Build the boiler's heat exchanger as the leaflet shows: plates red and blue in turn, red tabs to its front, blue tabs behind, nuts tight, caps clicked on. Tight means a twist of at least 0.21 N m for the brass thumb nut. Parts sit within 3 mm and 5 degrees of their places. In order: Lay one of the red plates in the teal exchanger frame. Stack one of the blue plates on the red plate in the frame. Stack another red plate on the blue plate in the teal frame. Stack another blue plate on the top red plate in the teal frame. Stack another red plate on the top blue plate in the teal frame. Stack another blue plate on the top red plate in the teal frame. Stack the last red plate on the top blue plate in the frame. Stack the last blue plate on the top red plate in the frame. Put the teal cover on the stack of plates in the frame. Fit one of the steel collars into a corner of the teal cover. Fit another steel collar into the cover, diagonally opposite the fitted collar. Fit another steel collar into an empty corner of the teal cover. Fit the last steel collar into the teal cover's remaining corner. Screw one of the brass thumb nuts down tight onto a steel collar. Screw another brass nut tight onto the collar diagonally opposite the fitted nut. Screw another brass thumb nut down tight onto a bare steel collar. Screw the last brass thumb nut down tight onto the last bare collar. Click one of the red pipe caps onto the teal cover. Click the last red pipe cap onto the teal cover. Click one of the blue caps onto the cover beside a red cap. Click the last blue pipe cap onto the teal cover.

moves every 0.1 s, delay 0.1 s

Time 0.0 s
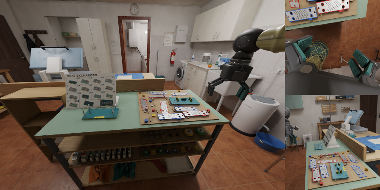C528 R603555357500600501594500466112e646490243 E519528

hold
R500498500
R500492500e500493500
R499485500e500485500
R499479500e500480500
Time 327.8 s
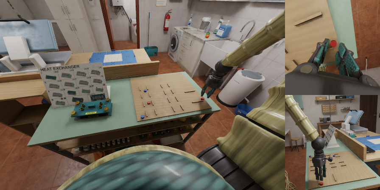C545 R627631385500600500592500460031e611475316 E481546

R501524500
R500515500
R499506499
hold
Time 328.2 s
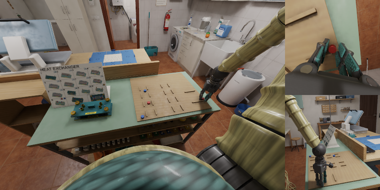C546 R628640385500600499592500460031e613480323 E481546

hold
R499499499500500500479
hold
hold
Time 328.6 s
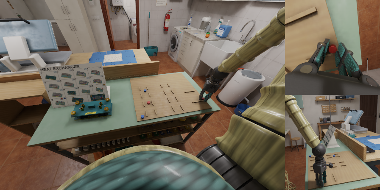C546 R627640385500600500592500460022e613480323 E481546

R500500500
hold
hold
hold
R500491499
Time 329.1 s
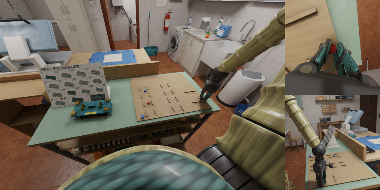C546 R627640385500600500592500460020e613481323 E481546

R499480499
R495466499
R489457498500499500500e481475477
R474459496500498500500e468472481
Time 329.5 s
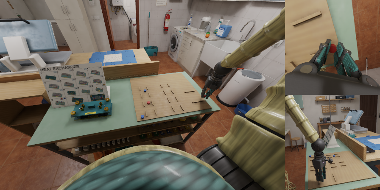C546 R626630385500600500592500460020e610476318 E481546

R457466494500497500500
R446479493499496500500
R441489492499495500500
R440496492500495500500
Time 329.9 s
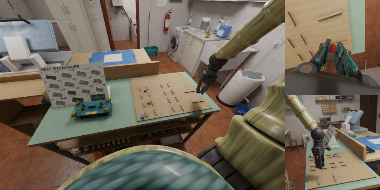C545 R607617383501600500594499465020e595465311 E481546

R439499492500495501500
R439500491500495501500
R439500491500495501500e472494500
R439500492500495501500
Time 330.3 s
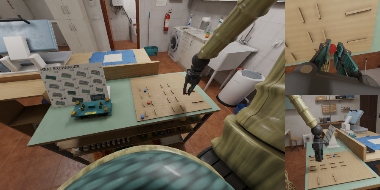C546 R580617379501600500596499472020e578460311 E481546

R439500492500495501500
R439500492500495501500
R439500492500495501500
R439499492500495501500
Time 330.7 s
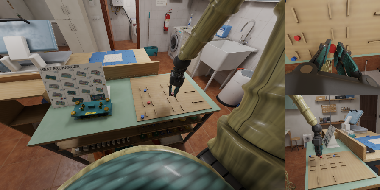C546 R554617375501600500598499480020e563457311 E481546

R439500492500495501500
R439500492500495501500
R438500492499495502500
R439500492499495502500e478503502
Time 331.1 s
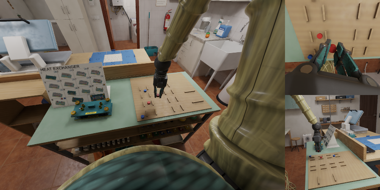C546 R527617372501600500599499487020e546457310 E481546

R440500493500495501500e478503502
R439499493500495501500e474504500
R438499493500495501500e470505499
R438500493500495501500
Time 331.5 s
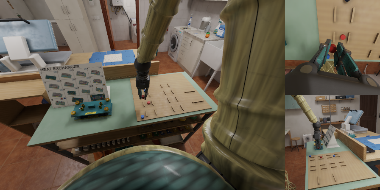C546 R500617368501600500600499495020e532458310 E481546

R438500492500495501500
R438500493500495502500
R438499493500495502500
R439499493500495501500
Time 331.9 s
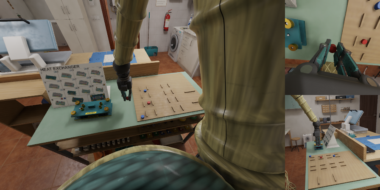C545 R473617365501600500600499502020e517461308 E481546

R438500492500496501500
R438500492500495501500e474513503
R439500493500495501500e485514514
R445503495500496501500e486515517
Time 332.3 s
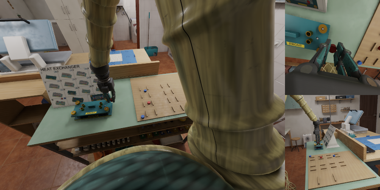C545 R447617361501600500600499510020e503466306 E481546

R452506495500496501500e487516519
R466510496e491515518
R481512498500499501500e495512515
R493508500e499506510
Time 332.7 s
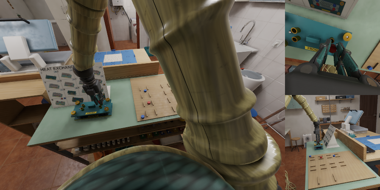C545 R429620359501600500599499514020e496473313 E481546

hold
hold
hold
R501502493
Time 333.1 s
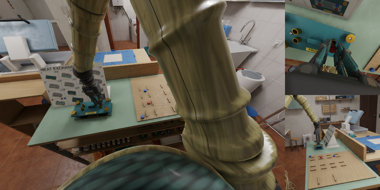C545 R428622359500600500599500514020e496474316 E481546

R502505487e502499500
R501508489e503502506
R501510496e502505509
R500511499e499506508
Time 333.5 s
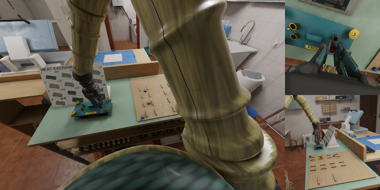C545 R428624355500600500599500514020e496474316 E481546

R500511499
R500510499
R500509500
R499509500
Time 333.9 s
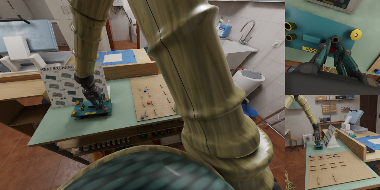C545 R428628355500600500599500514020e495476319 E481546

hold
hold
R499503500
R499498500
R499497499
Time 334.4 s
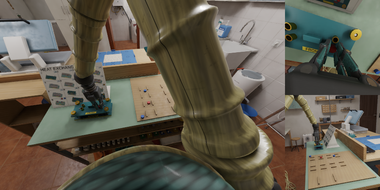C545 R428628355500600500599500514020e495476318 E481546

hold
hold
R500499499
hold
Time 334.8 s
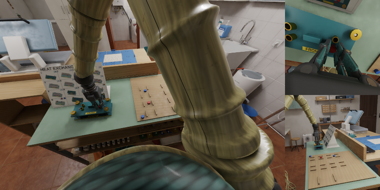C546 R428627355500600500599500514020e495476318 E481546

hold
hold
R500500500500500500500
hold
hold
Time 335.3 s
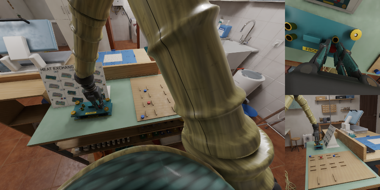C545 R428628355500600501599500514020e495476318 E481546

hold
R500500500500500500511
hold
hold
hold
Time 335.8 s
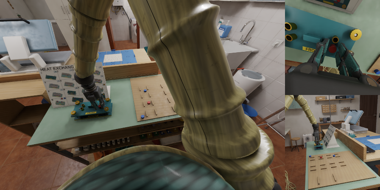C546 R428628355500600500599500514031e495476318 E481546

R500497499
R500488499
R503480500500501500500
R515480503500507500500
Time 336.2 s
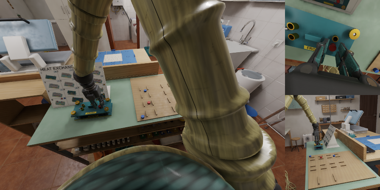C546 R429624355500600500599500514031e496475317 E481546

R531485507500515500500
R547493510499522500500
R557498512499527500503
R561500514500529499500e522487493
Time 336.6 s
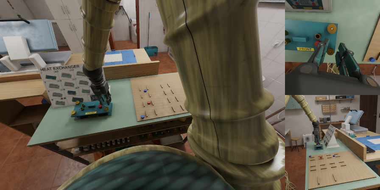C545 R444619359499600500599501488031e505468313 E481546

R562499514500530499504
R562500513500530499500
R562500513500530499500
R562500513500530499500
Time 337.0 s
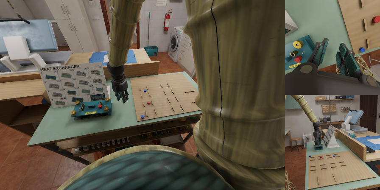C546 R472619365499600500584500445035e515463311 E481546

R561500514500530499503
R561500514500530499500e517495500
R559501514500528499500e516497502
R551507512500524498500e510501507
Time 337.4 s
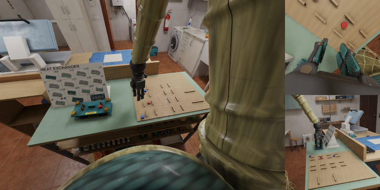C546 R499619371499600500551500414038e524460310 E481546

R539513509500519498500
R523517505501512499500
R510517503501505499500
R503510501
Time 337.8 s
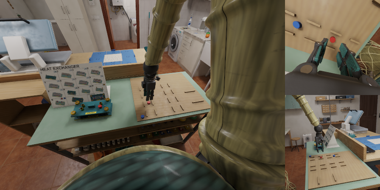C546 R514625374499600500529500404038e529461315 E481546

R500502501500500499500
hold
hold
R500507501500504500497
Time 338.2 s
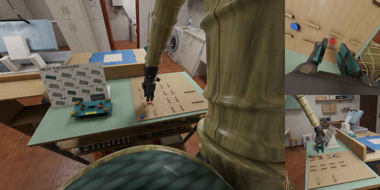C545 R514626374500600500528500404038e527463317 E481546

R501515501500508500500
R502523502500511500494
R502528502500512500500
R501525501500508500500
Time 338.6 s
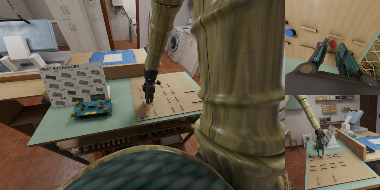C545 R515634375500600500516500401031e525466322 E481546

R500517500
R500507499
R500504498500500500478
hold
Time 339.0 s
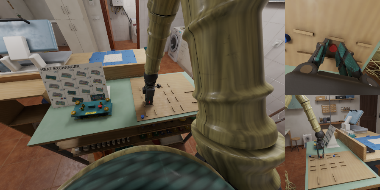C545 R515639376500600501511501401029e522471328 E481546

hold
hold
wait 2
R500495498
R500484498
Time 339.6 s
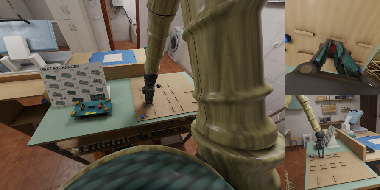C545 R515639376500600501511501401020e522471328 E481546

R497467499500499500500
R491456497500496500500
R476455495500490500500e500478461
R460463493500484500500e494484466
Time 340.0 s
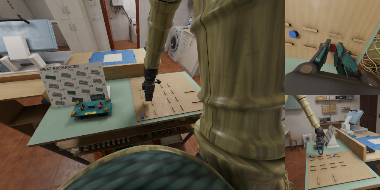C546 R513627375500600500513500401020e523464317 E481546

R449477492500480500500e487493477
R442489491500477500500e484500489
R439496490499475500500e483504497
R439499490499475501500e483506501
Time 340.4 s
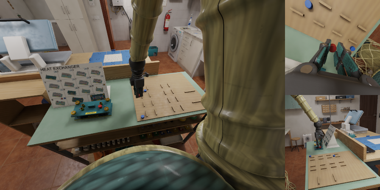C545 R492616371501600501541500409020e517460305 E481546

R438500490500476501500e483507503
R438500489500476501500e482509504
R438500489500475501500e482510505
R439501490500475501500
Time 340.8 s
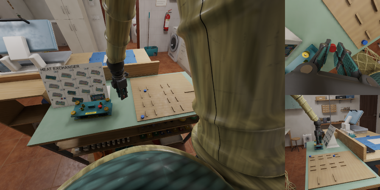C546 R465615367501600500571500430020e508463305 E481546

R439501490499476501500
R438500490499476501500e489514519
R438500490500475501500e489516521
R440500490500476501500e485518518
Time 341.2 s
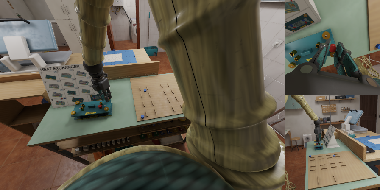C545 R438615362501600500592499460020e500469310 E481546

R439500489500476501500e486521524
R440501490500476501500e485523525
R448504493500479501500e487525526
R458507494500483501500e488525523
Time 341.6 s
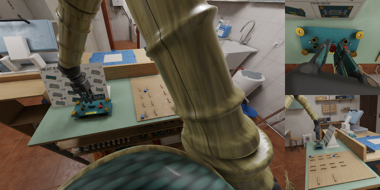C545 R412616358501600500600499496020e493478318 E481546

R472511495500489501500e489519514
R485513496500494501500
R494508499
R499503500
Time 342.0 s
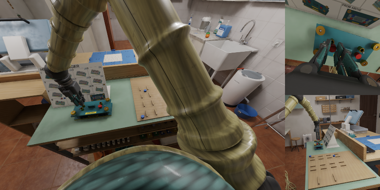C546 R399619355501600500599499514020e488486325 E481546

hold
hold
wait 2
R501500500
R502500499
